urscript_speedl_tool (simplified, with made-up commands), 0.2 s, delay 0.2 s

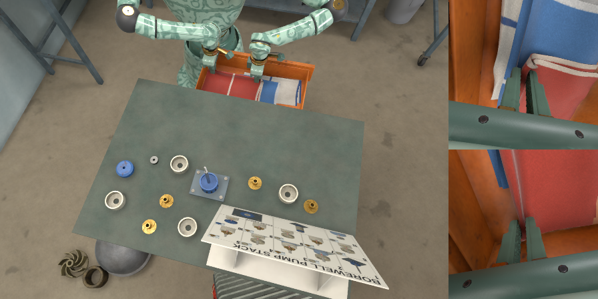R -85 1088 854, 0 100 0, -23 0 -97, 9. L 103 1087 801, 0 100 0, -23 0 -97, 9. Base. Camera 1821, -3 92 40, 100 3 0

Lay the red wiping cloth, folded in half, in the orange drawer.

right: speedl(in_tool([0.005, 0.000, 0.002, 0.00, 0.00, 0.00]), a=5)
right: rq_move(203)
left: speedl(in_tool([0.002, 0.000, 0.002, 0.00, 0.00, 0.00]), a=5)
left: rq_move(202)
set_base([0.000, 0.000, 0.00])
